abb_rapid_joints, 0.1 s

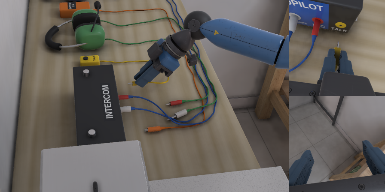R joints -24 -12 118 9 -59 140, 468 -7 127, 61 43 -67, 76 -54 35, 94. L joints 49 21 70 -27 -60 44, 406 720 55, 4 64 -76, 100 -7 0, 11. Torso joints 780. Base. Camera -428 942 772, 71 -20 -67, -23 -97 4
T_ROB_R: MoveAbsJ [-24.2,-12.0,118.5,9.3,-59.0,139.6], vmax, fine, tool0;
T_ROB_R: g_MoveTo 94.0;
T_ROB_L: MoveAbsJ [48.7,20.5,70.4,-26.9,-60.0,44.4], vmax, fine, tool0;
T_ROB_L: g_MoveTo 11.0;
Set_torso [780.2];
Set_base [0.0,0.0,0.0];

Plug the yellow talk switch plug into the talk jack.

T_ROB_R: MoveAbsJ [-24.1,-12.1,118.5,9.4,-59.0,139.5], vmax, fine, tool0;
T_ROB_L: MoveAbsJ [50.2,23.7,65.5,-26.7,-57.7,43.9], vmax, fine, tool0;
T_ROB_L: g_MoveTo 0.0;
Set_base [0.0,0.2,0.0];
